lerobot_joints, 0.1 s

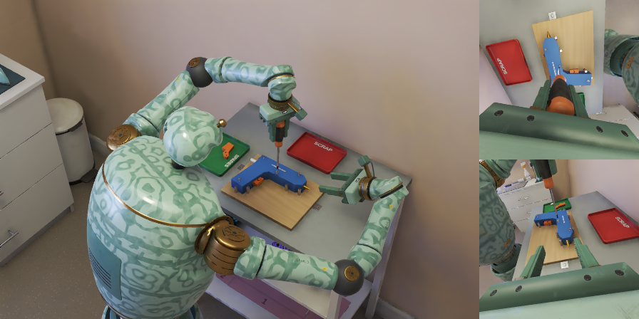R joints 84 46 -53 80 -79 105 -105, 568 -166 123, -25 88 -40, 96 27 -1, 56. L joints 129 12 -80 83 -120 133 108, 521 16 212, 0 -1 -100, -99 15 0, 31. Torso joints 150. Base. Camera -444 -1042 1514, 44 56 -70, 79 -61 0
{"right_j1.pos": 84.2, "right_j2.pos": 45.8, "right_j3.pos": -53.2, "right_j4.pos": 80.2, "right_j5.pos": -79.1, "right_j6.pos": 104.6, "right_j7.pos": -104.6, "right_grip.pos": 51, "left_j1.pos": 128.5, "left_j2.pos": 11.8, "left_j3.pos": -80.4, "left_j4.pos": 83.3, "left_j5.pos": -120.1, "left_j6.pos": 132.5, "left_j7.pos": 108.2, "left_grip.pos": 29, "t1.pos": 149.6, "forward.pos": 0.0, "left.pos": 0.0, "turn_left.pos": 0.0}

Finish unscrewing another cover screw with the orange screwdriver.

{"right_j1.pos": 84.2, "right_j2.pos": 45.8, "right_j3.pos": -53.2, "right_j4.pos": 80.2, "right_j5.pos": -79.1, "right_j6.pos": 104.6, "right_j7.pos": -104.6, "right_grip.pos": 52, "left_j1.pos": 131.4, "left_j2.pos": 10.3, "left_j3.pos": -82.9, "left_j4.pos": 79.4, "left_j5.pos": -116.9, "left_j6.pos": 131.2, "left_j7.pos": 80.3, "left_grip.pos": 0, "t1.pos": 149.4, "forward.pos": 0.0, "left.pos": 0.0, "turn_left.pos": 0.0}
